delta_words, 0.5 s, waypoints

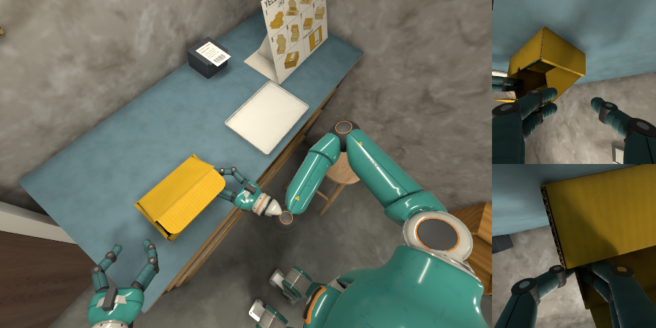R -27 616 251, -84 6 55, -55 -17 -82, 0, tips 0 -7 143, 12 6 144, -12 10 146. L -194 558 38, -10 48 87, -99 -2 -10, 45, tips 0 32 145, 12 -30 147, -12 -31 146. Base. Camera 1552, 10 90 42, 99 -11 0

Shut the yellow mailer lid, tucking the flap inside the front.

R right 0 tipaway 0t500513494i500490495m500476486 L right 25 up 26 away 40 tipnear 27 cw 19 tipleft 4 close 1t500499500i500501500m500501500 B500500500
